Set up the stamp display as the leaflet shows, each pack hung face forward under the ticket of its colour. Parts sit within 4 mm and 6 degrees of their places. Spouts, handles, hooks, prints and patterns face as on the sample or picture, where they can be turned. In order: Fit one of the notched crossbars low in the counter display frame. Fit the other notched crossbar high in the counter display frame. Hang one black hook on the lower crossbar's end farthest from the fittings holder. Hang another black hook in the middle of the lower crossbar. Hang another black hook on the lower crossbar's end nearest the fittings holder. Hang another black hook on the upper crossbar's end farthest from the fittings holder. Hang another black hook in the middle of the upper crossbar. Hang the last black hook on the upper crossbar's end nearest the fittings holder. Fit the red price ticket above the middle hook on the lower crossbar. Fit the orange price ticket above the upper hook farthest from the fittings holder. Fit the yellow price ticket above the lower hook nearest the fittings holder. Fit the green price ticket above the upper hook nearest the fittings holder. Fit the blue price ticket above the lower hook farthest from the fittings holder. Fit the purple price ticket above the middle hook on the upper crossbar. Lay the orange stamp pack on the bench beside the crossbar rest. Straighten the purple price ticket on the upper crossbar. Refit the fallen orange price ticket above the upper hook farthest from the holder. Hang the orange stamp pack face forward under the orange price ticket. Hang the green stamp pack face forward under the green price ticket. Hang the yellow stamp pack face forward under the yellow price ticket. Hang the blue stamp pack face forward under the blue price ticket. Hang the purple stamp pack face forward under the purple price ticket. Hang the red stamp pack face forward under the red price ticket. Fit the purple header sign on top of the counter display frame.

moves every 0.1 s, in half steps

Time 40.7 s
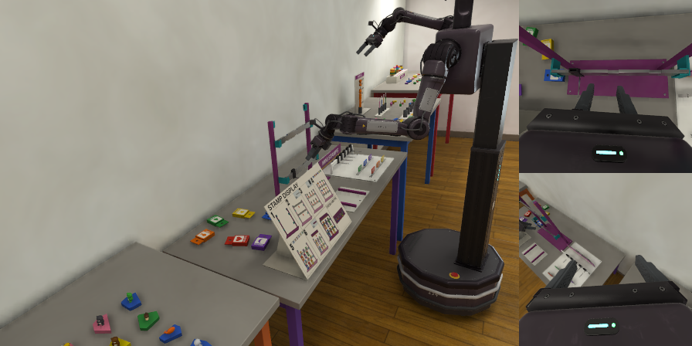C523 R648556799426566493488496599110e768532779 L545653643447582520559519579041e658620610

L575518577493512504500
L571522578496512499500
L570526581500512498500
L568528583503510497500
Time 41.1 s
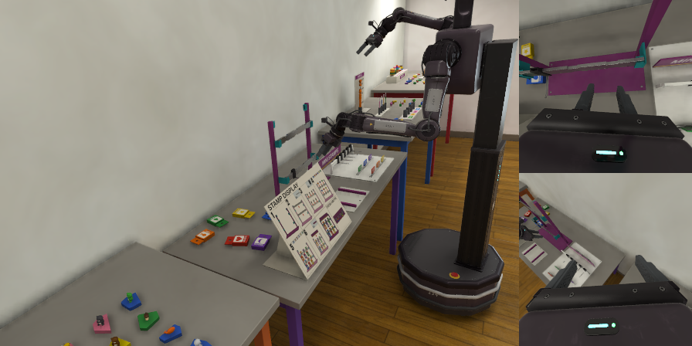C523 R648556799426566493488496599110e768532779 L561658661448583522565522572041e667621606

L566528581505506495500
L566528581507502494500
L566528583511498495500
L564528582511494495500
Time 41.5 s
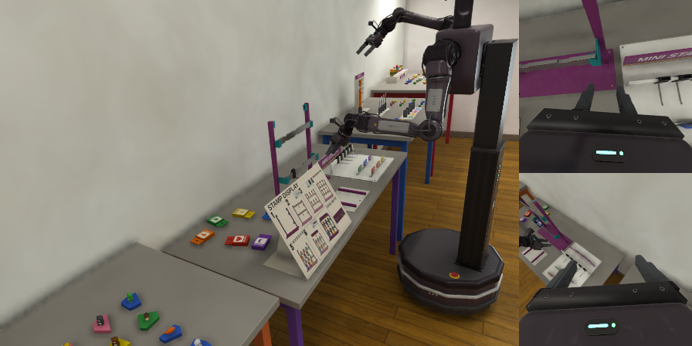C523 R648556799426566493488496599110e768532779 L576665680452583527567515572041e670622606

L564528582513490495500
L562528582514488497500
L557530579514488497500
L547532573513488495500
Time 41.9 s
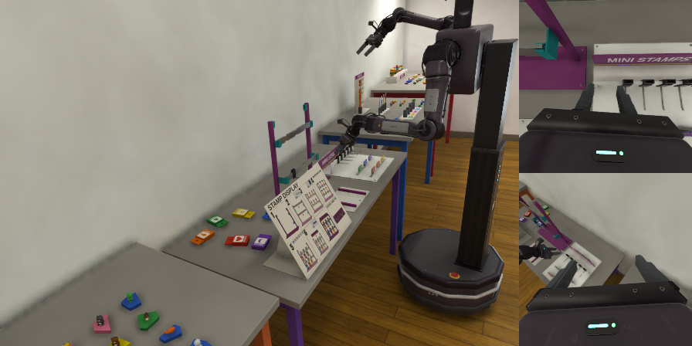C523 R648556799426566493488496599110e768532779 L588670696452582531562507578041e669622608

L530534561511490495500
L515534546508492498500
L498536529
L486534518
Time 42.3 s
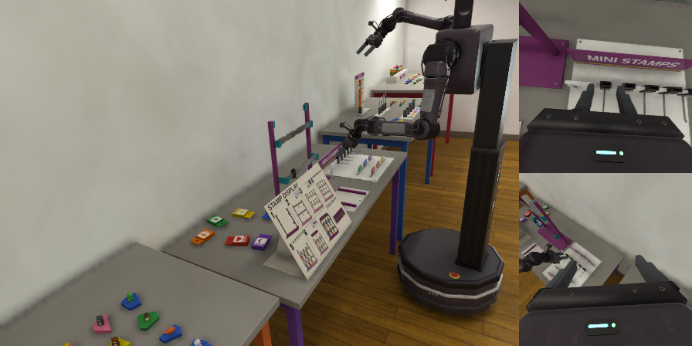C523 R648556799425566493488496599110e768532779 L593679709451581533556501583041e668623615

L487520507
hold
hold
hold
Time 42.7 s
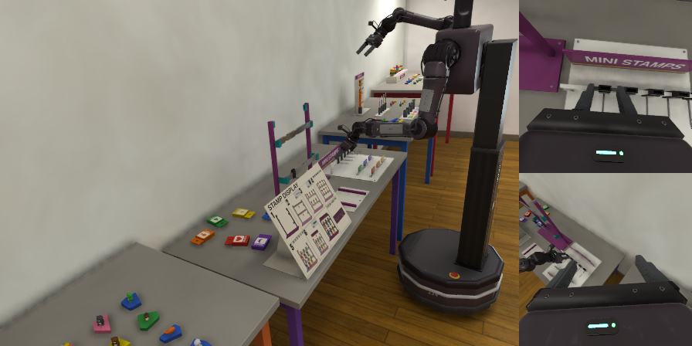C523 R648556799426566493488496599110e768532779 L591682710451581533556500583041e667623617

hold
hold
hold
L497502497
hold
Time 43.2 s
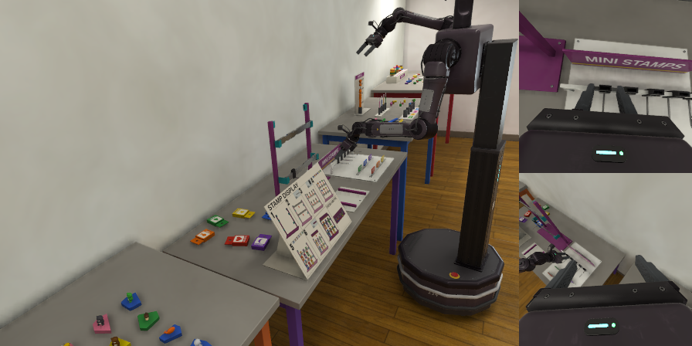C523 R648556799425566493488496599110e768532779 L591682710451581533557500583041e667623617

hold
hold
L502498498502500500460
hold
L502498498500500500500
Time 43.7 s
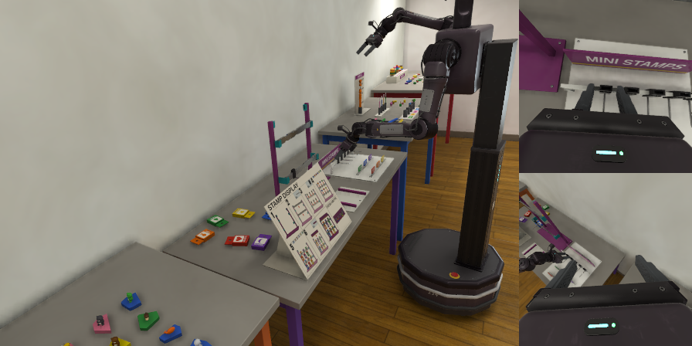C523 R648556799425566493488496599110e768532779 L591682710452581533556500583041e667623617

hold
hold
hold
hold
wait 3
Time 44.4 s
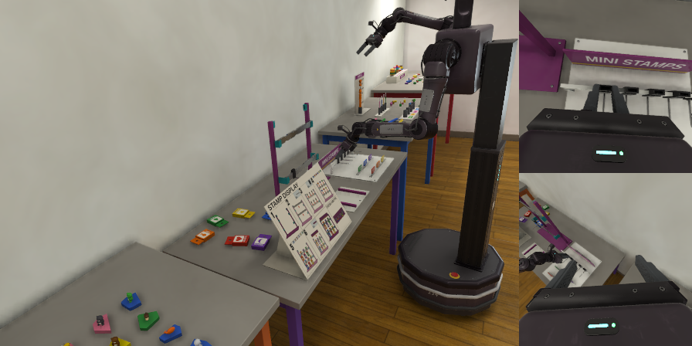C523 R648556799425566493488496599110e768532779 L591682710452581533556500583022e667623617

L500470498
L497440497
L491430488498504502500
L482434475497510505500
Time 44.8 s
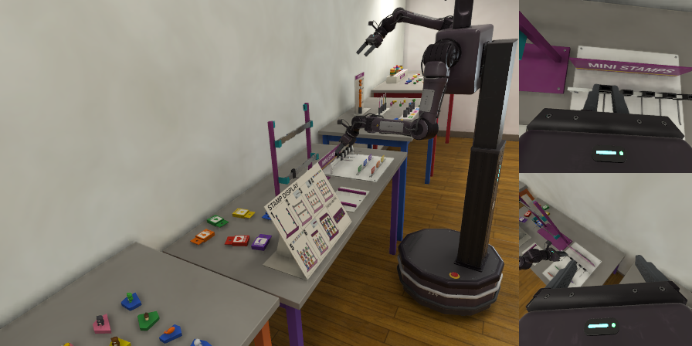C523 R648556799425566493488496599110e768532779 L590672709451581533558501582022e667623615

L467436456496516509500
L454436441494520512500
L441442429492518512500
L435452422494512510500
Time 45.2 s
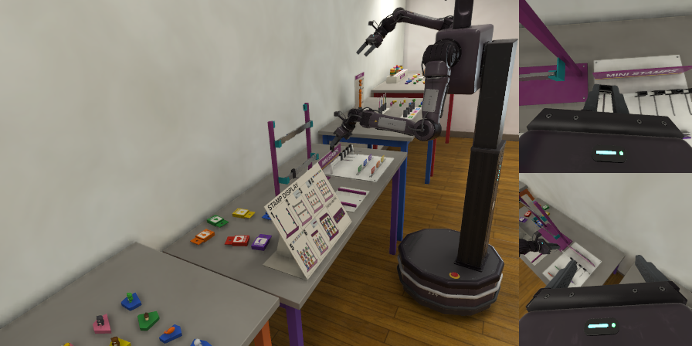C523 R648556799425566493488496599110e768532779 L580659698450578536567509573022e668623611

L432462419495504507500
L430468419497498507500
L428472418499494504500
L428476416498490502500
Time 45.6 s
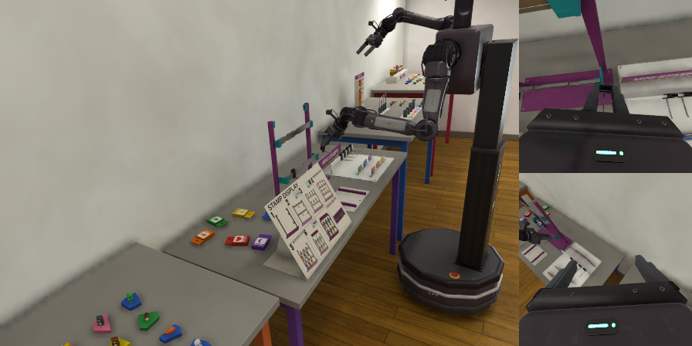C523 R648556799425566493488496599110e768532779 L567652682447577535568514572022e668623612

L428480416498488502500
L427484414500486502500
L429490412503486497500
L435498412504488491500
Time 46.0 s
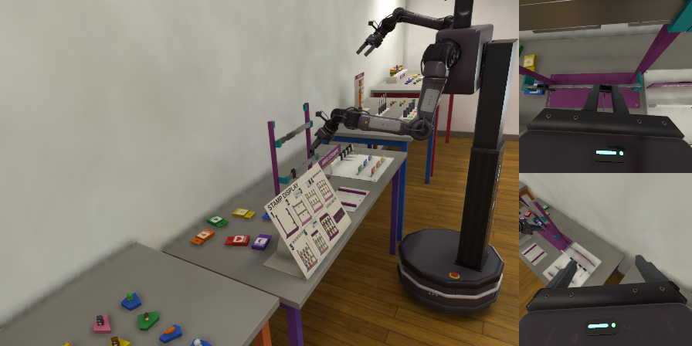C523 R648556799426566493488496599110e768532779 L549648661443577530560514579022e661621615

L446514424507490484500
L458528440510494481500
L464528469509496484500
L470522495504498491500
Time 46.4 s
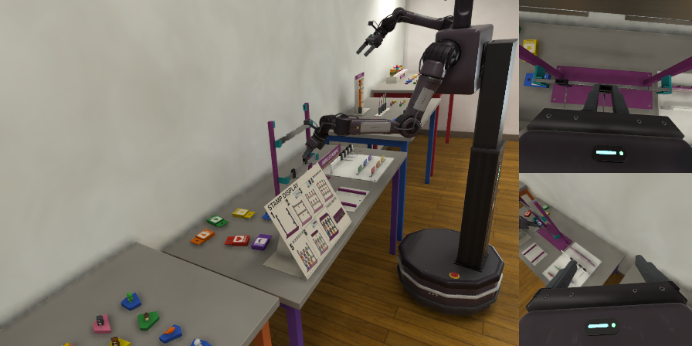C523 R648556799426566493488496599110e768532779 L539653649451581532557502582022e649618619

L482510502
hold
hold
hold
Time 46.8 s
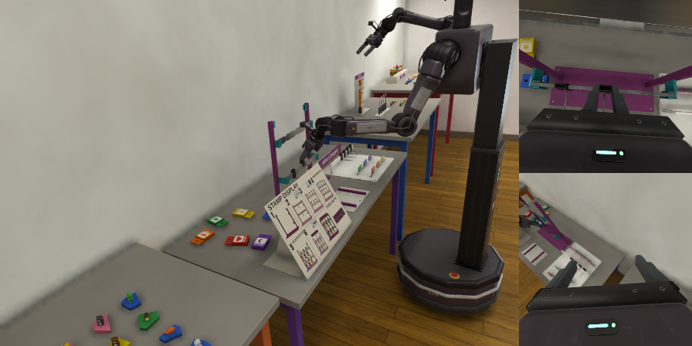C523 R648556799426566493488496599110e768532779 L535655649453582532556500583022e646616619

hold
hold
L502498502
hold
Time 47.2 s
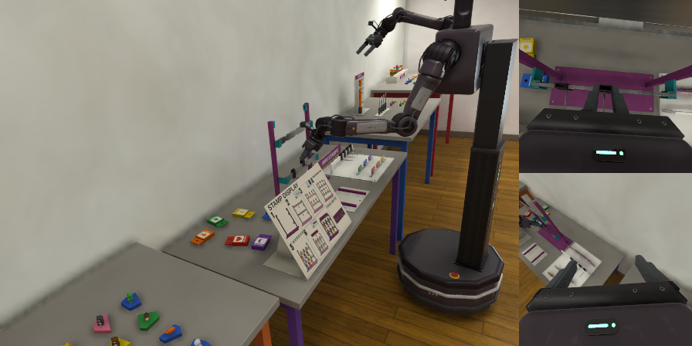C523 R648556799426566493488496599110e768532779 L535655650452582532556500583022e647616619

hold
hold
L502498500502500500500
L500502502502500502500
L500504502
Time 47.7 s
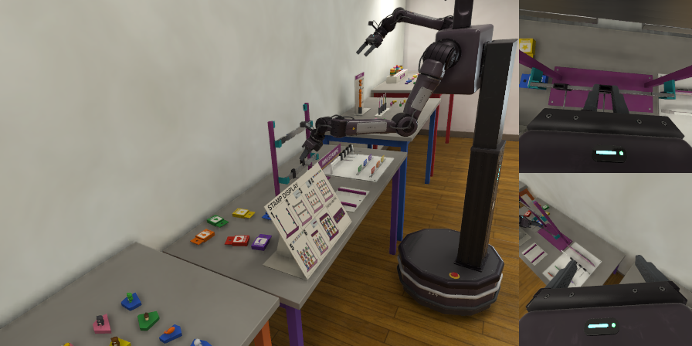C523 R648556799426566493488496599110e768532779 L535655650452582533556500583022e647616619

L502506500
L502506498
L502508498
L502508500
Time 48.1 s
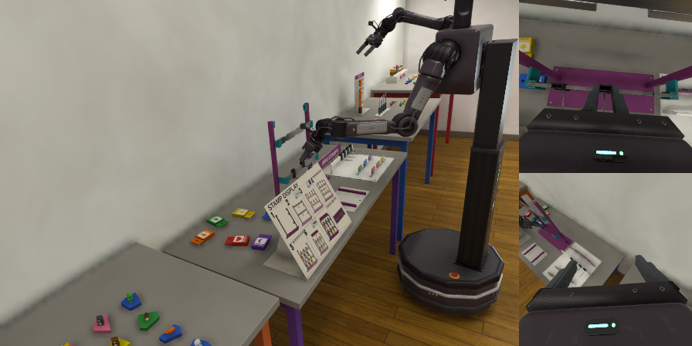C523 R648556799426566493488496599110e768532779 L535657650452581533556500583022e647617619

L502508500
L502508498
L503508497
L504508499
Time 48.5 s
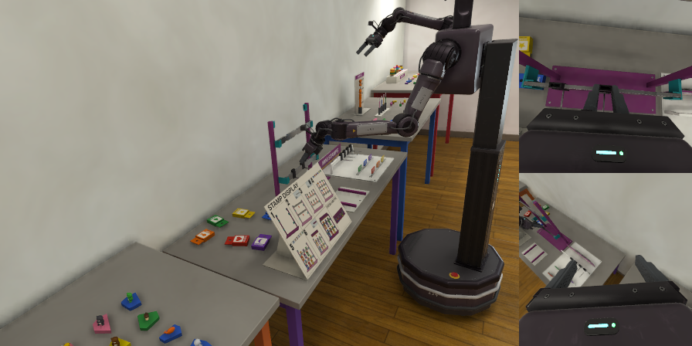C523 R648556799426566493488496599110e768532779 L535659650452581533556500583022e647617618

L502508500
L502506500
L502506500
L502506500
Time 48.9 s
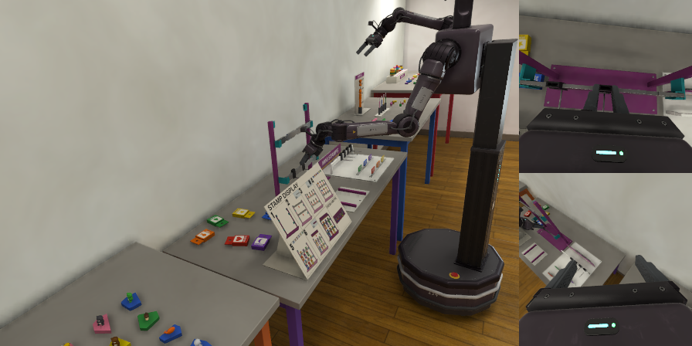C523 R648556799426566493488496599110e768532779 L535661650452581533556500583022e647617618

hold
hold
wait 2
L502500500500500500519
hold
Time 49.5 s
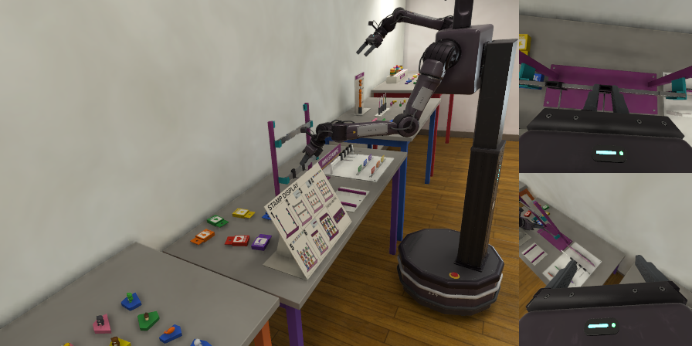C523 R648556799426566493488496599110e768532779 L535662650452581533556500583022e648617618

hold
hold
L502496498
hold
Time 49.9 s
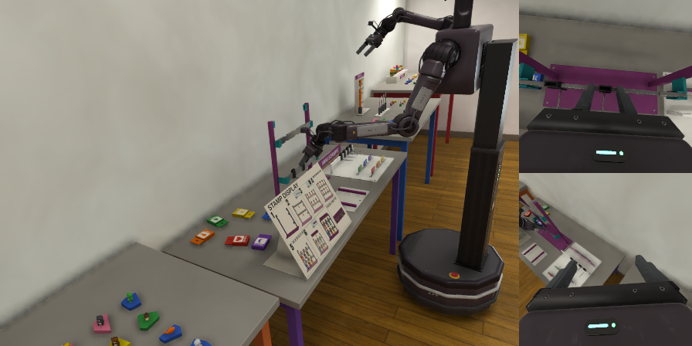C523 R648556799426566493488496599110e768532779 L535662650452581533556500583041e648617618

hold
hold
hold
L517474492
L537454490
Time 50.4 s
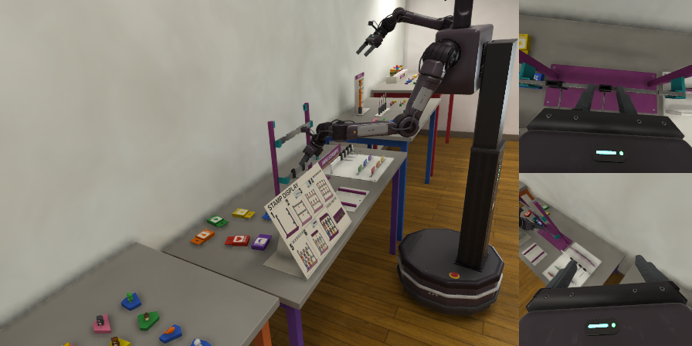C523 R648556799426566493488496599110e768532779 L536660649452581533556500583041e649617618

L559458505499500504500
L573472531497500507500
L580488554495500507500
L581502566495502505500
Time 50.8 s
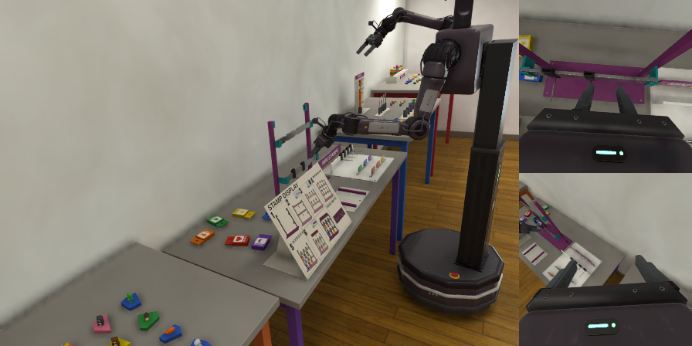C523 R648556799425566493488496599110e768532779 L551653655448580531556504583041e662622618

L580512574498504502500
L577516577500506500500
L574520580499508496500
L572524580500510492500
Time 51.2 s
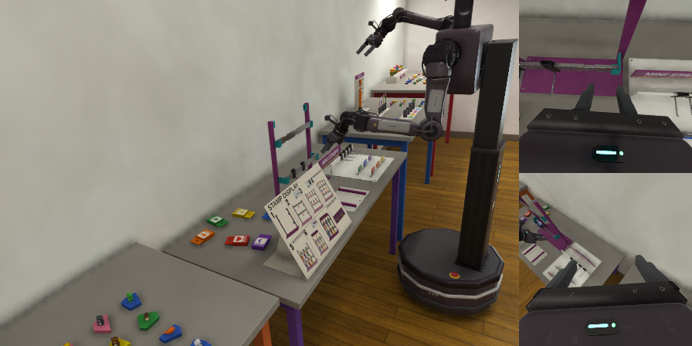C523 R648556799426566493488496599110e768532779 L568657672450581532559505580041e673624614

L570526581502510491500
L570528582502508491500
L568530581503504493500
L565530579
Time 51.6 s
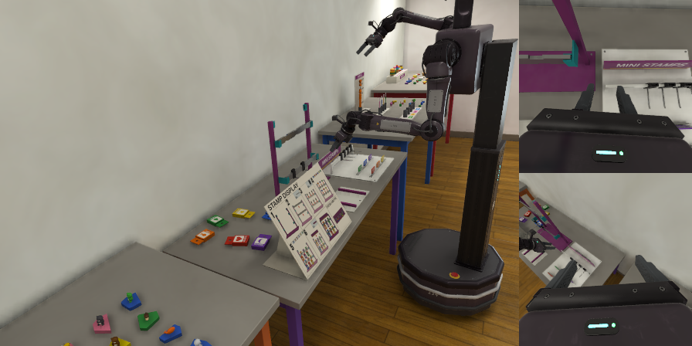C523 R648556799426566493488496599110e768532779 L583663691457583535564501577041e675624613

L563530580502496500500
L561532580502492502500
L555536578503490503500
L547538571503490503500
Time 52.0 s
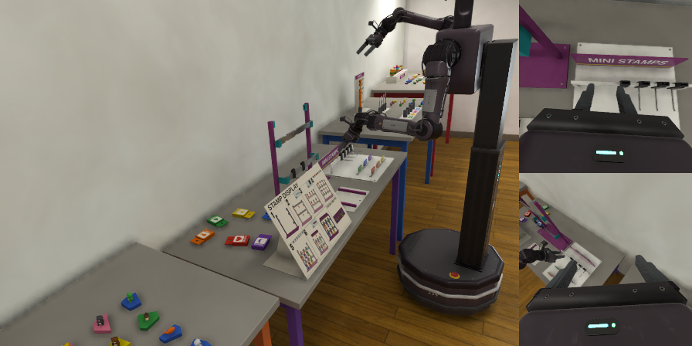C523 R648556799425566493488496599110e768532779 L596671709454582534560500580041e669623613

L532538558503492503500
L514536544
L496536530502498502500
L486534518
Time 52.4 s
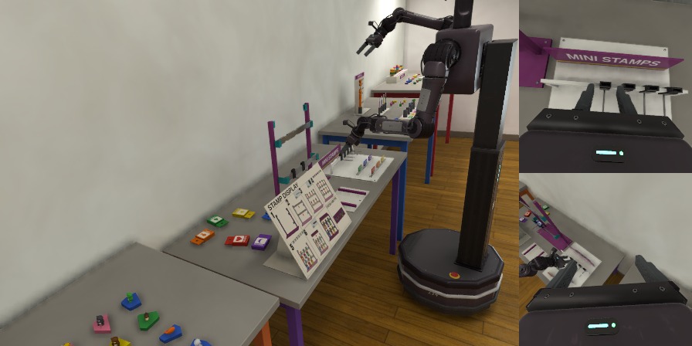C523 R648556799425566493488496599110e768532779 L599680720451581533556500583041e665623621

L489520507
hold
hold
hold
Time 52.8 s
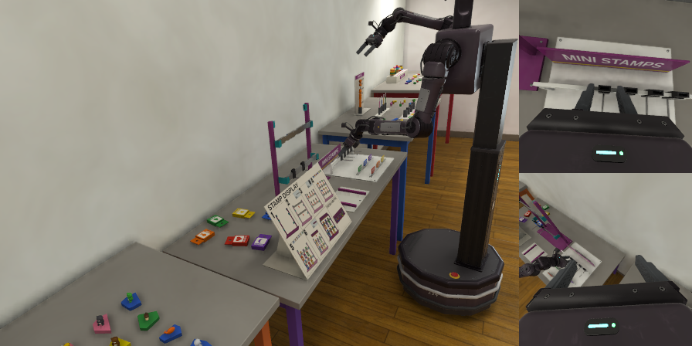C523 R648556799426566493488496599110e768532779 L598682721451581533556500583041e665623623

hold
hold
L499500496
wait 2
L499498496
hold
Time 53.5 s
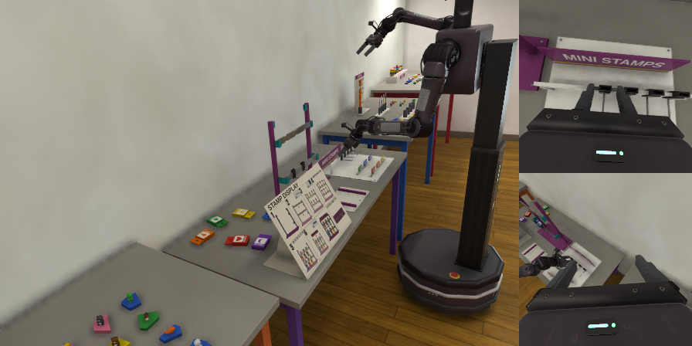C523 R648556799425566493488496599110e768532779 L598682721451581533556500583041e665623622

L500498498500500500460
L500500498
hold
hold
hold
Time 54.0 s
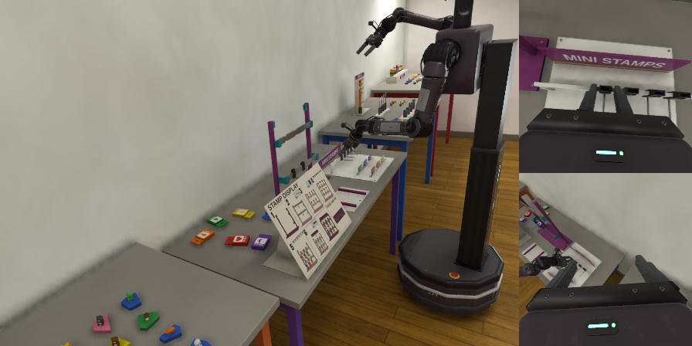C523 R648556799425566493488496599110e768532779 L598683721451581533556500583032e665623623

hold
hold
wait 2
L499472496
L499444496
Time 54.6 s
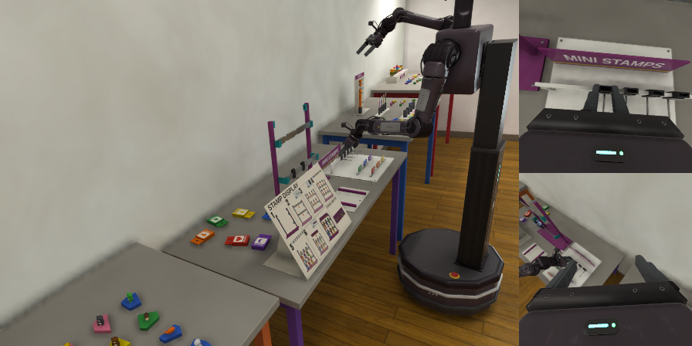C523 R648556799425566493488496599110e768532779 L598680721451581533556500583022e665623622

L494436491502500500500
L486438483504502501500
L470438468507504503500
L454442451507506503500
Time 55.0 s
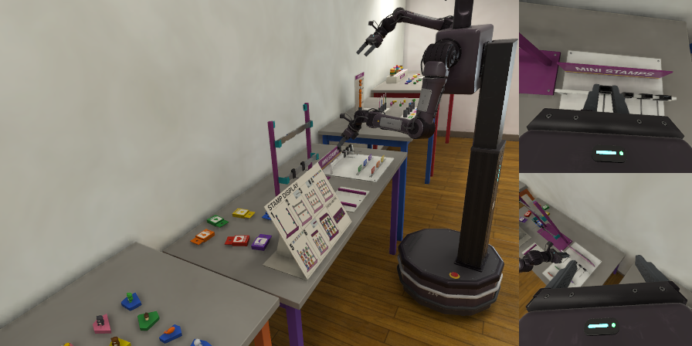C523 R648556799425566493488496599110e768532779 L595668718451580535557499582022e665623618

L443448441507506505500
L438456434505504505500
L435464431501502506500
L435470429499502506500
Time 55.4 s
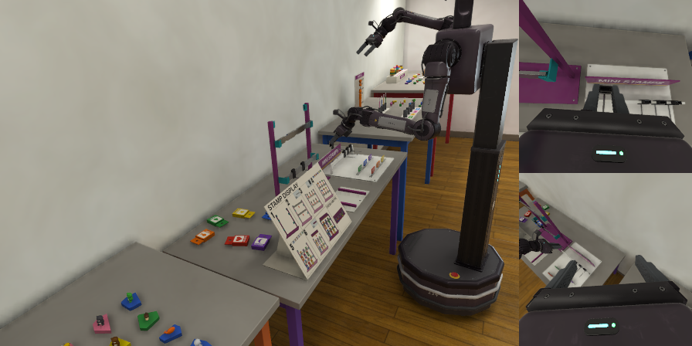C523 R648556799425566493488496599110e768532779 L581657703450577540560498580022e670624615

L434474425497500507500
L433478423495498505500
L433480423493498504500
L435482422495498503500
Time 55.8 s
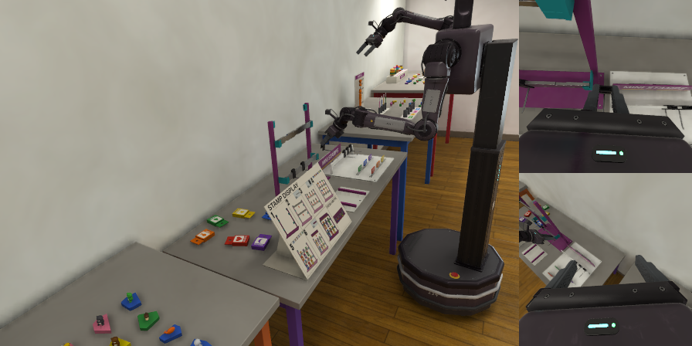C523 R648556799425566493488496599110e768532779 L566652687447576537560503580022e669623616

L438486424496498501500
L446496424495496495500
L459506436495494489500
L472516451499494486500
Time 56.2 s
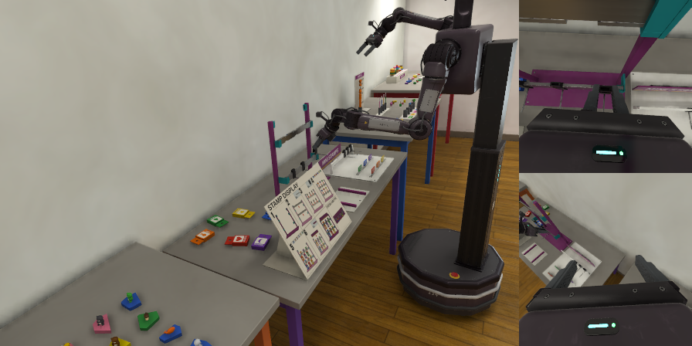C523 R648556799426566493488496599110e768532779 L554651671449579533558504581022e663622620

L475518479502494489500
L475516499501496494500
L484508504
L496500501
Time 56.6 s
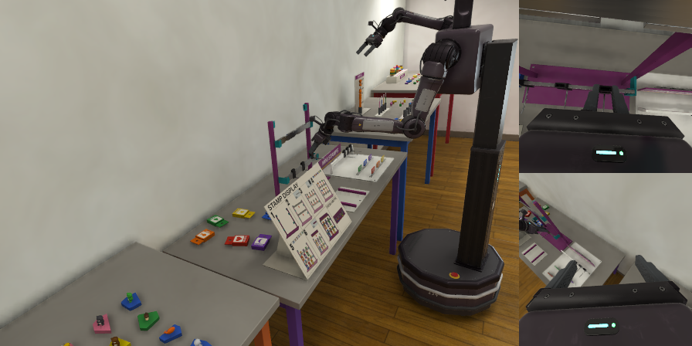C523 R648556799426566493488496599110e768532779 L549655669452582532556500583022e657621622

hold
hold
hold
hold
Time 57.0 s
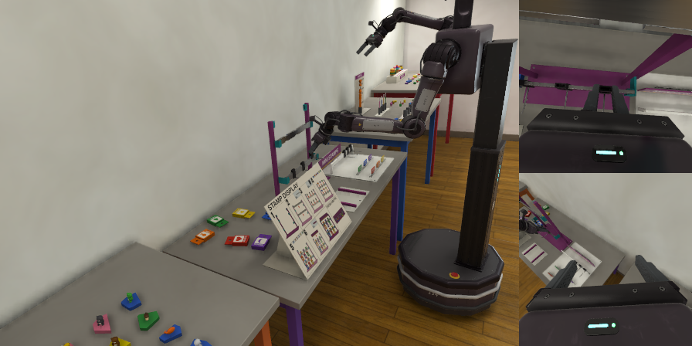C523 R648556799425566493488496599110e768532779 L549655669452582532556500583022e657621622

hold
L502498500
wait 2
L502500500
hold
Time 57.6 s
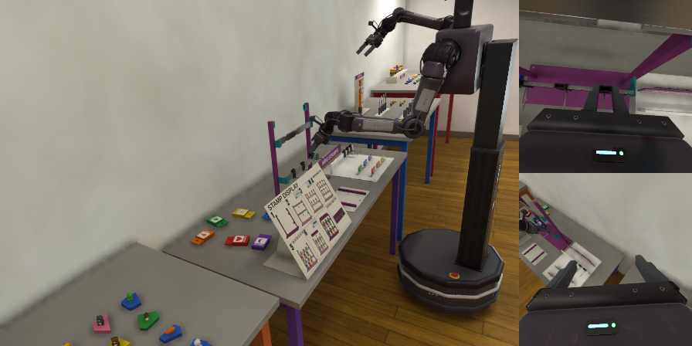C523 R648556799426566493488496599110e768532779 L549655670452582532556500583022e657621622

hold
L500500500500502500500
L500502500
L500506500
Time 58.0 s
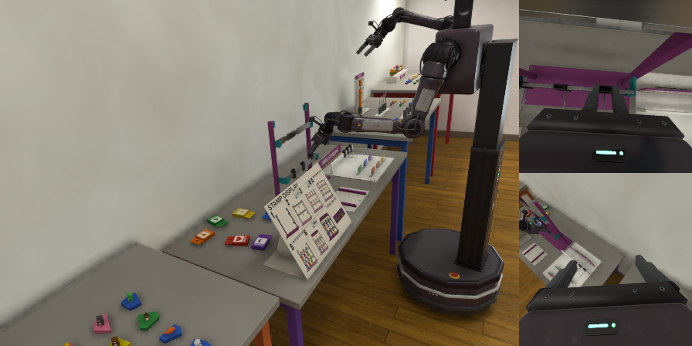C523 R648556799426566493488496599110e768532779 L549656670452582533557500582022e657621622

L500508500
L502508498
L502508498
L502510498
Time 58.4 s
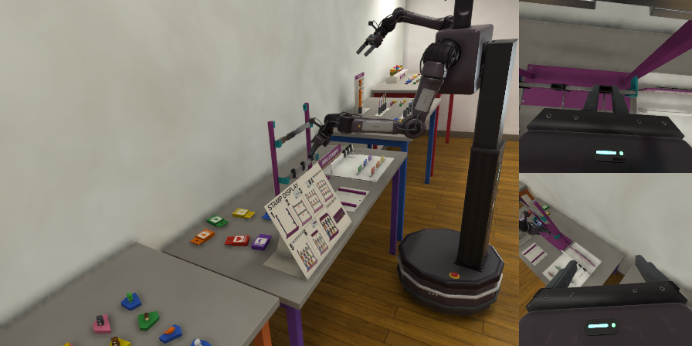C523 R648556799426566493488496599110e768532779 L549658670452582533557500582022e657621622

L502510498
L502508500
L502508500
L502508498
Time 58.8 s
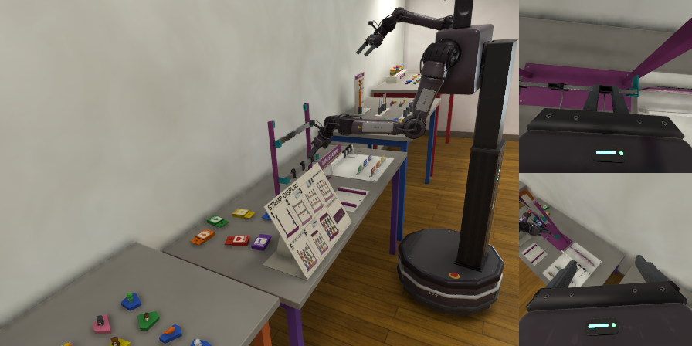C523 R648556799426566493488496599110e768532779 L549660670452582533557500582022e657621621

L502508498
L502508498
L502506498
L502502500
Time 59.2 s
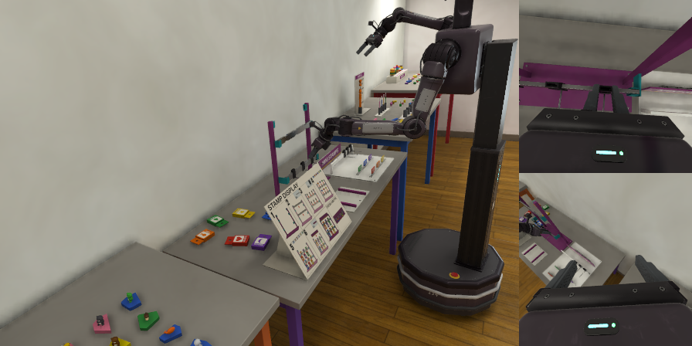C523 R648556799426566493488496599110e768532779 L549662670452582533557500582022e657621620

hold
L502500498
hold
hold
L502500498500500500519
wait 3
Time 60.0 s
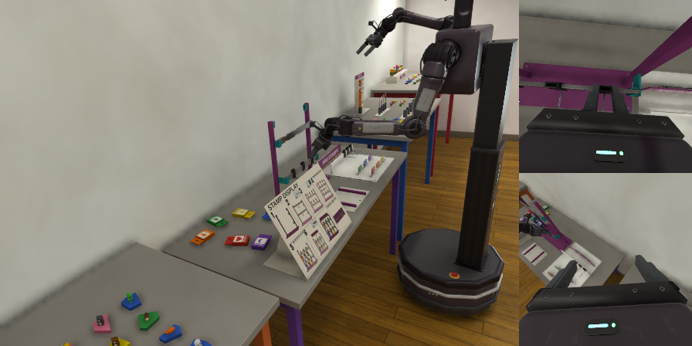C523 R648556799426566493488496599110e768532779 L549662670452581533557500582022e657621620

hold
hold
hold
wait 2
L517474492
